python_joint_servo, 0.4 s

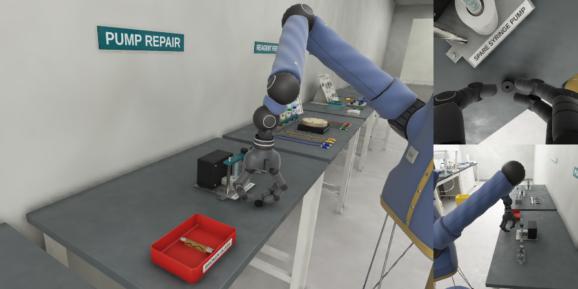R joints 128 11 -121 114 -54 25 -5, 641 61 841, 0 0 -100, -96 -28 0, 29, tips 0 -27 158, 15 25 160, -15 25 160. Torso joints 465. Camera 715 891 1289, 7 -95 -31, -99 -9 4
arm.servo_j([2.240, 0.190, -2.120, 1.987, -0.948, 0.441, -0.095])
arm.gripper.move(0.029)
arm.move_thumb(0.000, -0.027, 0.158)
arm.move_index(0.015, 0.025, 0.160)
arm.move_middle(-0.015, 0.025, 0.160)
torso.move(0.465)

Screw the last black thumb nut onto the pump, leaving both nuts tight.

arm.servo_j([2.215, 0.187, -2.128, 1.992, -0.943, 0.410, -0.092])
arm.move_index(0.015, 0.026, 0.160)
